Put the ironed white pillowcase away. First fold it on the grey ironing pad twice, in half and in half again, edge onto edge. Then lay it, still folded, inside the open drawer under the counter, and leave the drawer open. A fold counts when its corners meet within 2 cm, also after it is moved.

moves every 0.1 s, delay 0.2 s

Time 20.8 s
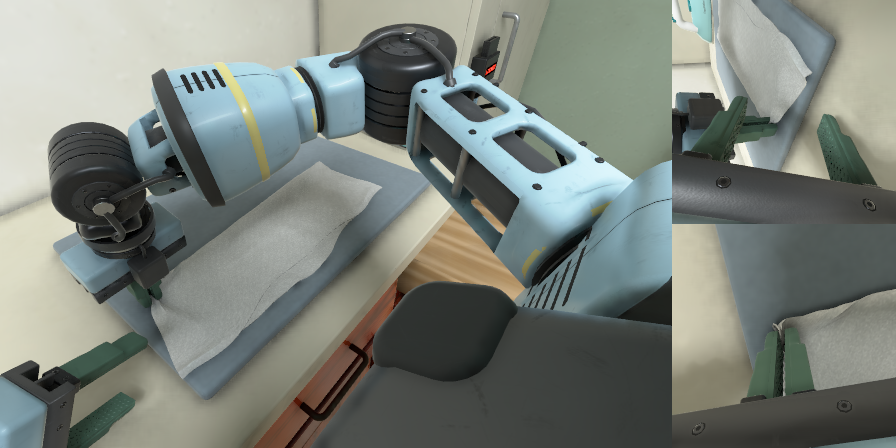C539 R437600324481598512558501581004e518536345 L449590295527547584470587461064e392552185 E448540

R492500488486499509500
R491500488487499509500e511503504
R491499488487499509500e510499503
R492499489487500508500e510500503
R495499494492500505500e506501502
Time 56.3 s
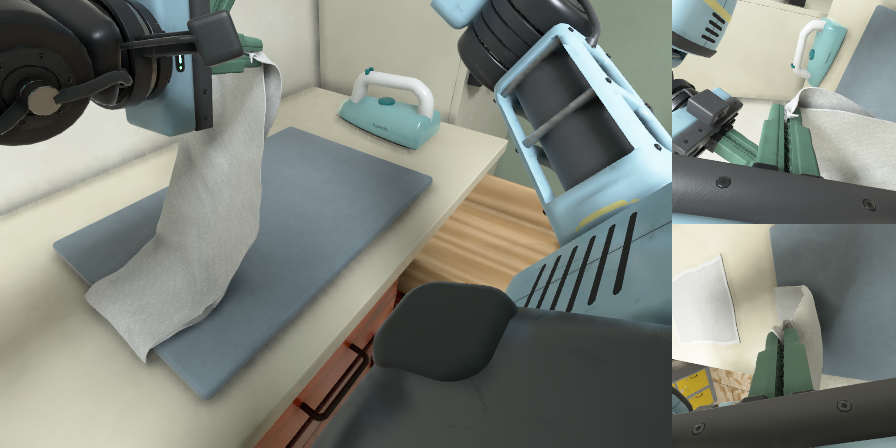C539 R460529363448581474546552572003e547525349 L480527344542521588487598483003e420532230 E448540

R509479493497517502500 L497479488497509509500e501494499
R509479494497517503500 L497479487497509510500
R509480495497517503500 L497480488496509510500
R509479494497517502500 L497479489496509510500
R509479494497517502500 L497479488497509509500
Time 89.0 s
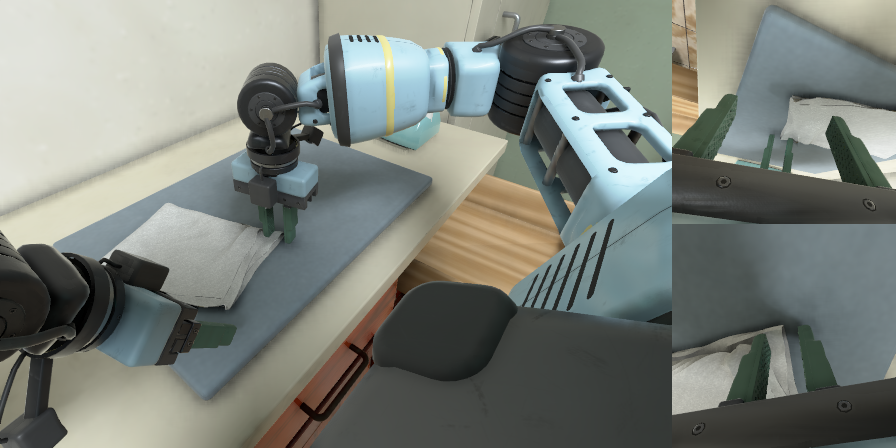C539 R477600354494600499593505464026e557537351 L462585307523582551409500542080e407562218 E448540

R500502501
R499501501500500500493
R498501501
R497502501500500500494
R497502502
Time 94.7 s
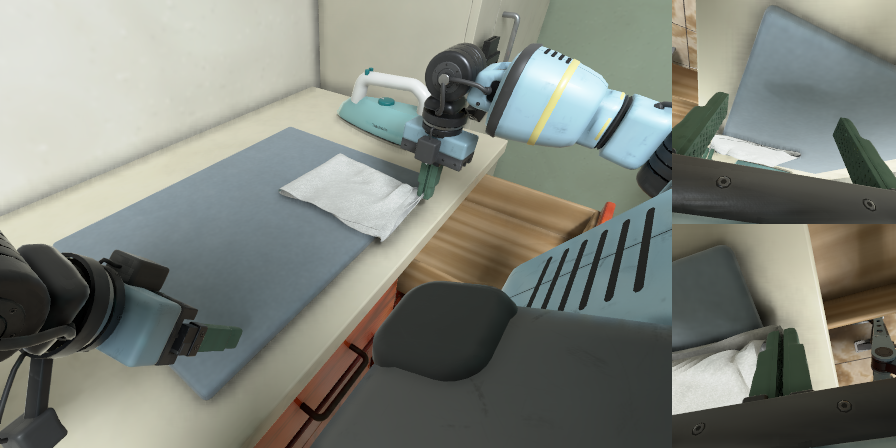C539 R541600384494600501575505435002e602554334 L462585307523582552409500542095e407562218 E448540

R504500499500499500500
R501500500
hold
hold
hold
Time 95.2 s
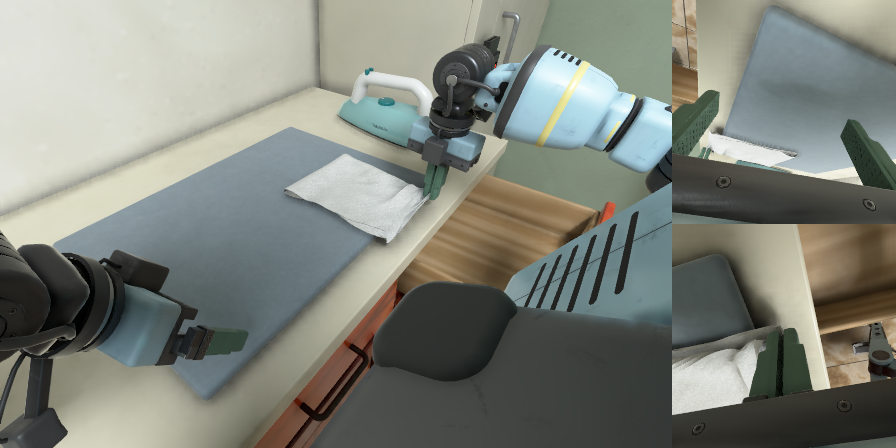C539 R543600383494600501576505436002e604554333 L462585307523582551409500542110e407562218 E448540

R502501500
R503501500500500500510
R504501499500500500506
R503500498500500500508
R503500498
R503498498
R502489498
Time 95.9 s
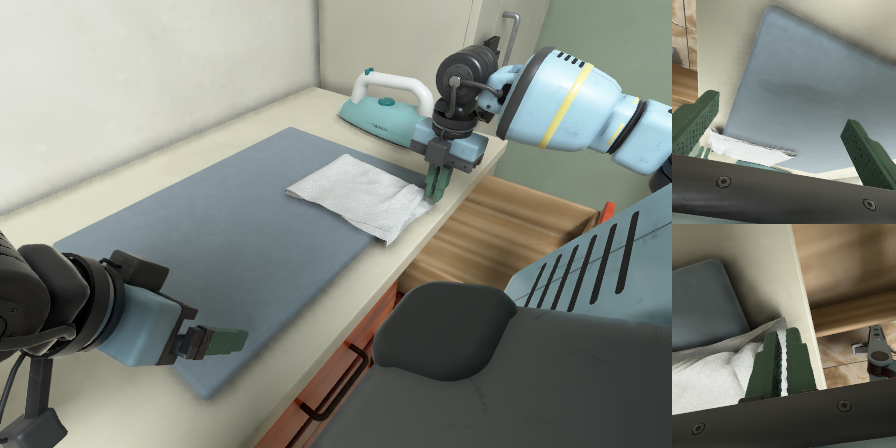C539 R544600383494600501576505436009e604555332 L462585307523582552409500542110e407562218 E448540

R501480498500500501504
R499481495503500504500
R498488491507499508505
R497494489509499512500
R497498488510499513505
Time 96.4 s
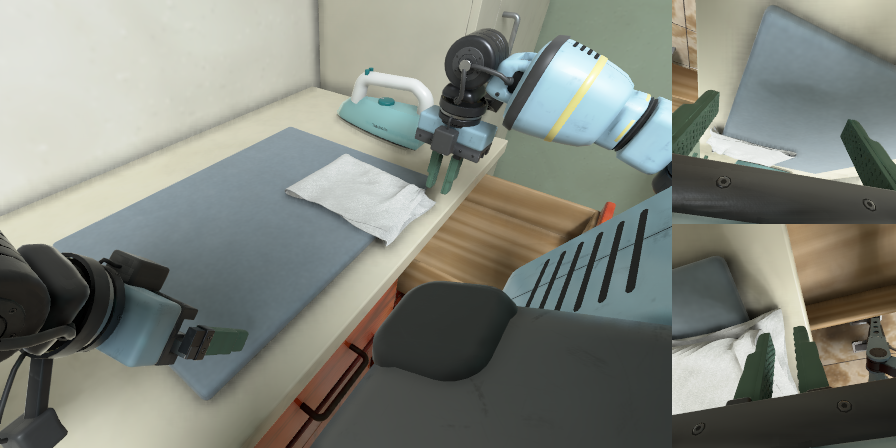C539 R545594382492600503576508436018e606555330 L462585307523582551409500542110e407562218 E448540

R497499487511499513500e521518471
R496498487511498514505
R496499487511498514500
R496500488510498514503
R494501489510499514500
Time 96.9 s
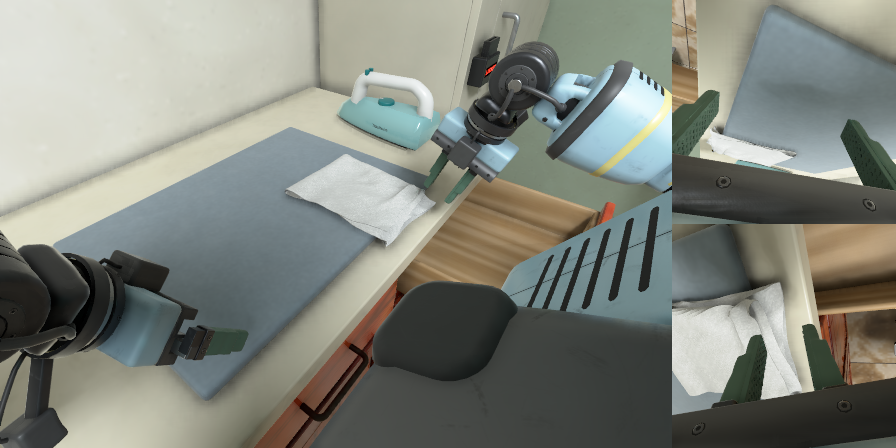C539 R543592375468593521572538442033e616565317 L462585307524582552409500542110e407562218 E448540

R492503490511499514500
R491505491511499514500
R490507492510499514504
R489508494510499514500e501524469
R488508494511499514500
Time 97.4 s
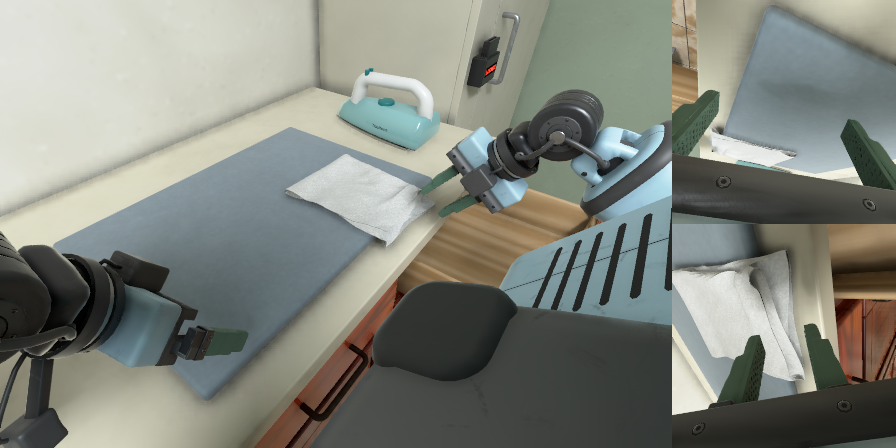C539 R540593369445575537560566454036e622579300 L462586307523582551409500542110e407562218 E448540

R489508493511499514500
R489507493510499514503
R489507493510499513500
R489507493510499513500
R493505495506499508500
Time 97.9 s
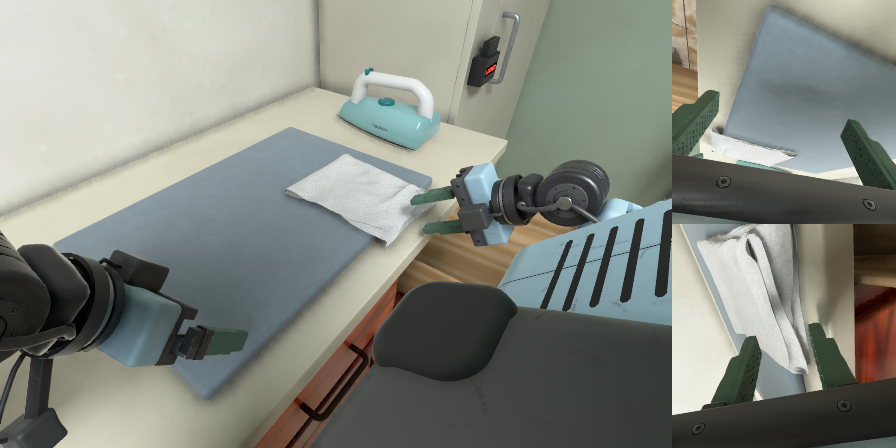C539 R534596365428550548540587470043e620593283 L462585307523582552409500542110e407562218 E448540

hold
hold
R500500501500500500500
R502500502
R511501511
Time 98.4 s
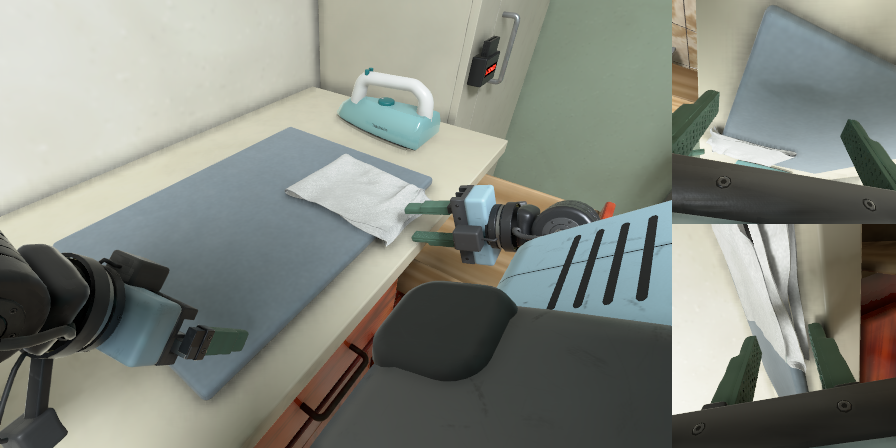C539 R531598363422536552530593479043e616600275 L462585307523582552409500542110e407562218 E448540

R520501520
R524501525
R523501526499500498500
R520502525497500496500
R517502524496500495500
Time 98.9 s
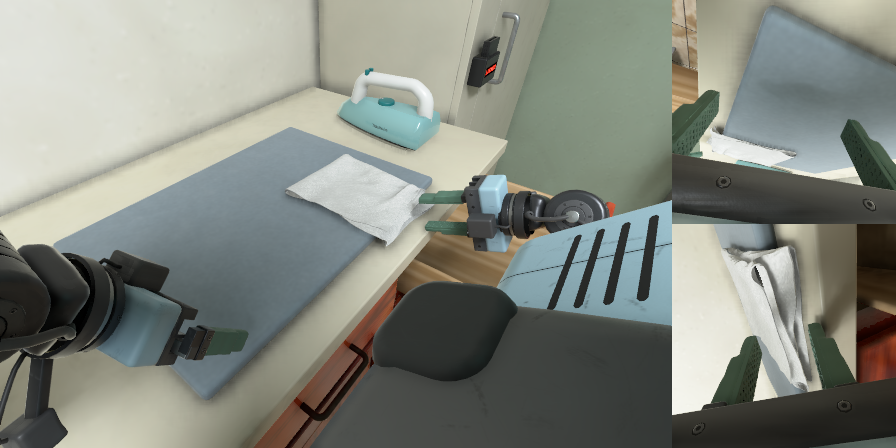C539 R539598372422536551530593479043e617599278 L462585307523582552409500542110e407562218 E448540

R515503524496501494500
R513503523496501494500
R509503515497500496500
R504502507499500498500
hold
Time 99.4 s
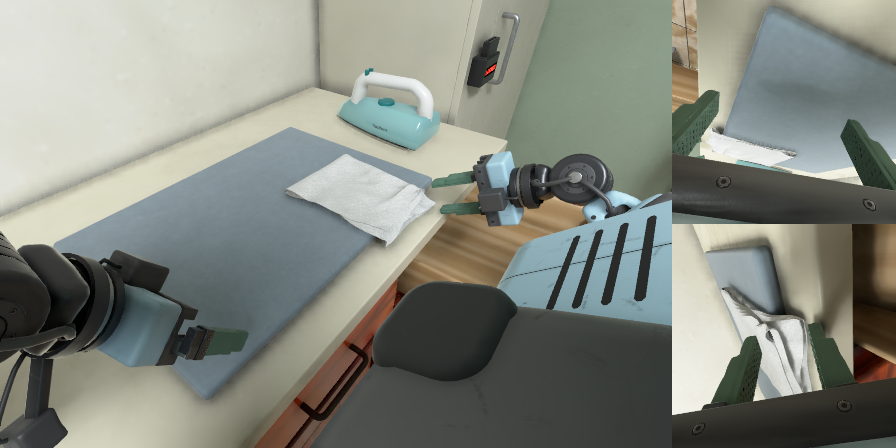C539 R547599384426547548538588472043e619593289 L462585307523582552409500542110e407562218 E448540

hold
R496502501496501494510
R492501501492501488519
R489503500490501485500
R489505497489501486511
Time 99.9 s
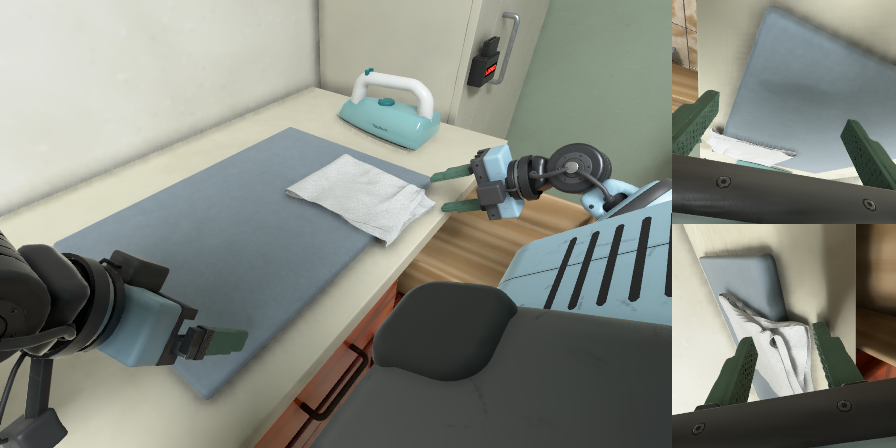C539 R546598385430553547543585469057e619589292 L462585307523582552409500542110e407562218 E448540

R487503496489500487500
R487504495488500486509
R486502497489500487500
R488502497490501488500
R492501499494501493500
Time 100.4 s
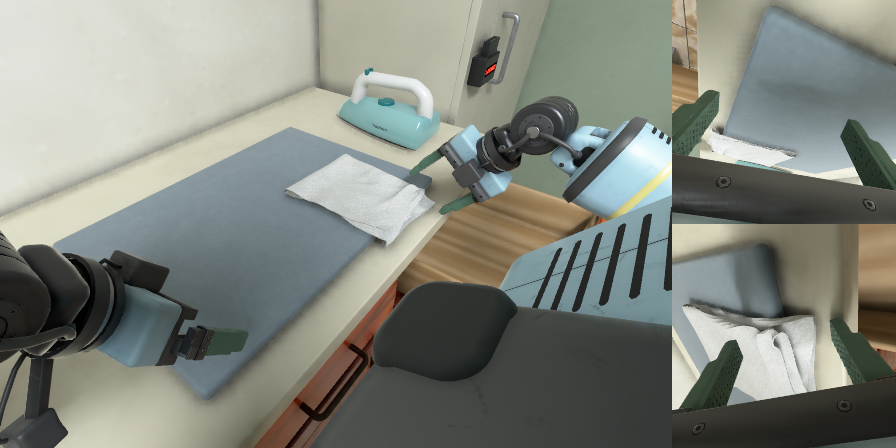C539 R541598385448578536563563455079e620575308 L462585307523582552409500542110e407562218 E448540

R495503499
hold
hold
hold
R499501501
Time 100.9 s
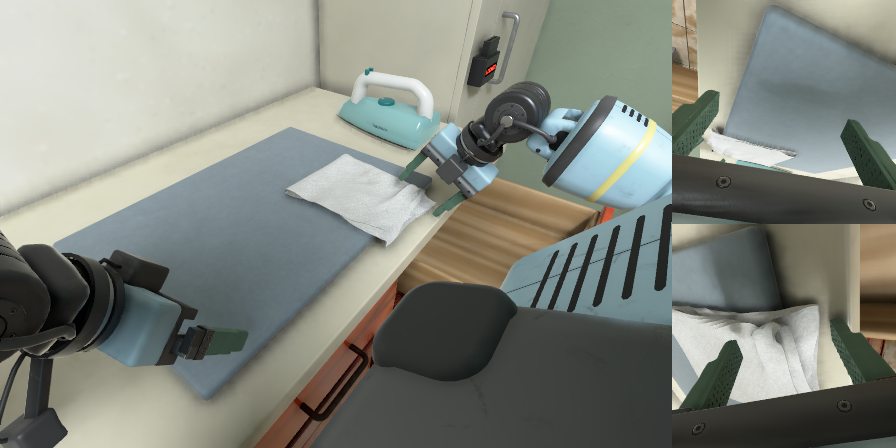C539 R538599384455584530568554450079e617569315 L462585307523582552409500542110e407562218 E448540

R499502501
R498503502
hold
hold
R497503503499500498504
R496503503498500496508
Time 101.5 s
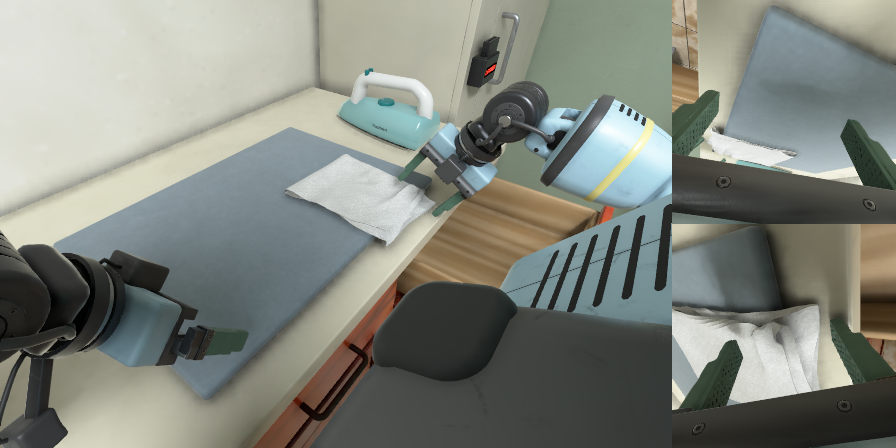C539 R537600385456585530568553450079e616568316 L462585307523582552409500542110e407562218 E448540

R496504503497500495500
R497504502497500495505
R497503502497500495500
R497503501496500495500
R497501502
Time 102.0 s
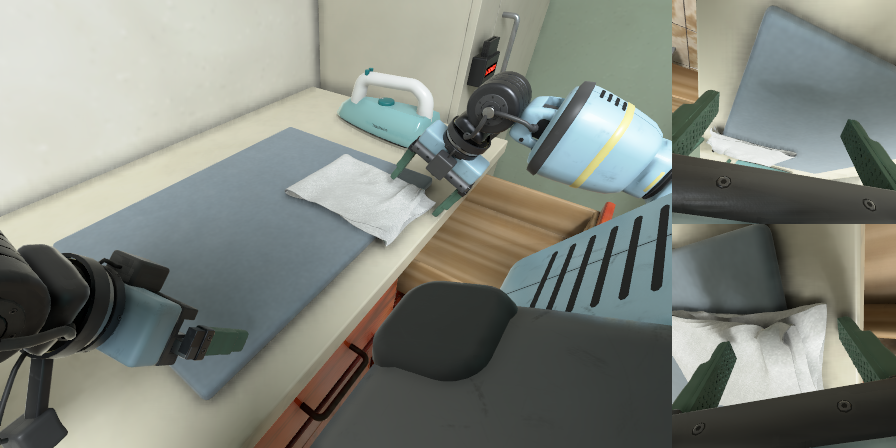C539 R536600385463589526572545448092e613565321 L462585307523582552409500542110e407562218 E448540

R497500502
R497500502
R497500502
R497500503
hold
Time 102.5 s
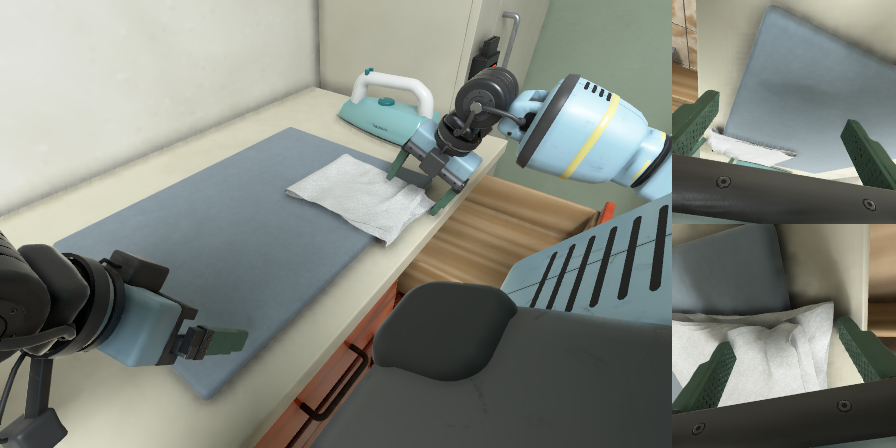C539 R534601386466591523574541446092e611562325 L462585307523582552409500542110e407562218 E448540

R498501501
hold
hold
hold
R500499500502500503497
R500497500504500505500
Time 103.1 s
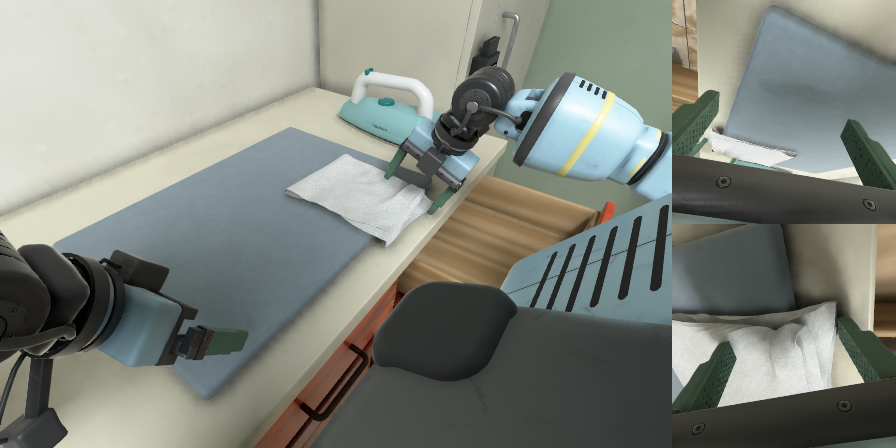C539 R534601387467591523574541446092e610562325 L462585307523582552409500542110e407562218 E448540

R500496499504500506496
R500495499504500506494e508506489
R501496498505500507500e509506487
R502496498505500507497
R502496498505500507500
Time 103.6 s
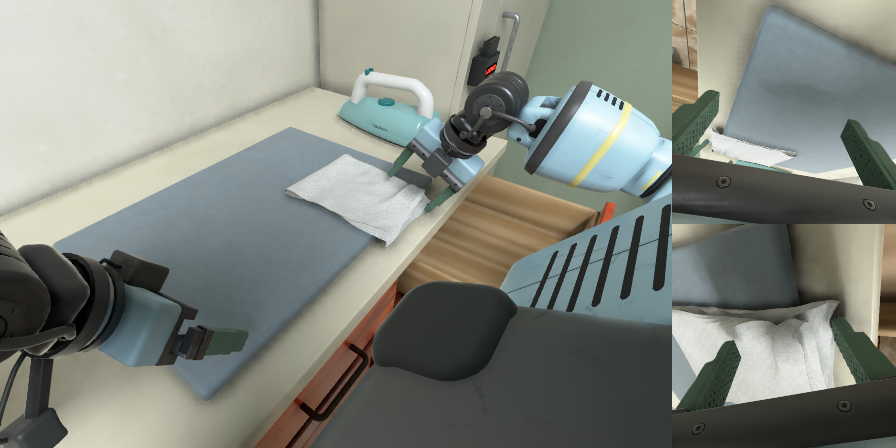C539 R534599386458586529570551449083e613565322 L462585307523582552409500542110e407562218 E448540

R502495498505500507496
R502496497505499507500
R502496497504500507500
R501498498502500504500
hold
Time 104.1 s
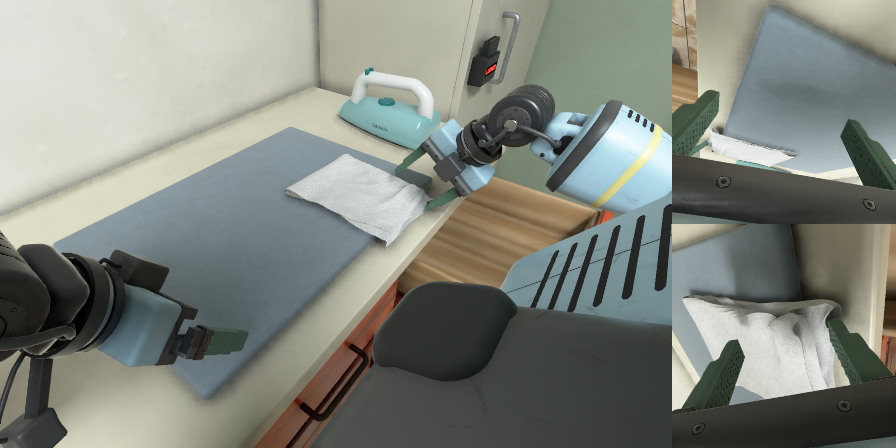C539 R535596385447577536562564455076e617570314 L462585307523582552409500542110e407562218 E448540

hold
R505499498500500500495
R510497495499500499486
R510496495495500494500
R507495498491500489492
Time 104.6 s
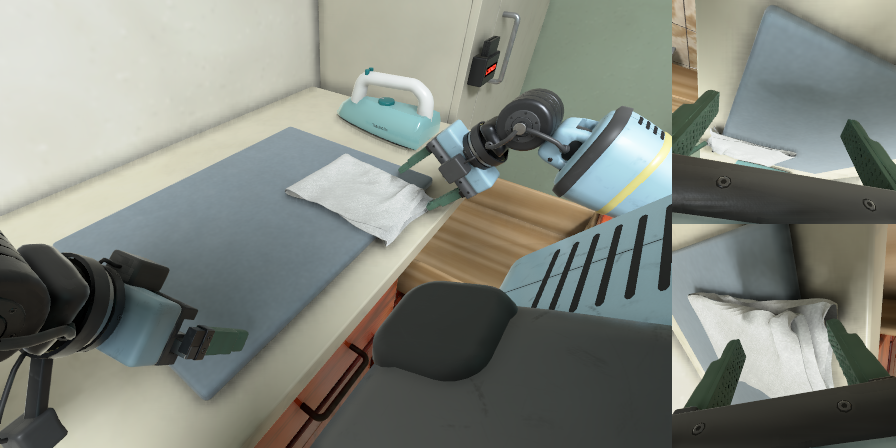C539 R536596384446575537561566455066e619572311 L462585307523582551409500542110e407562218 E448540

R506496501490501486500
R506497501490501486491
R507499500489501486500
R507502499489501486491
R508505499490501486500
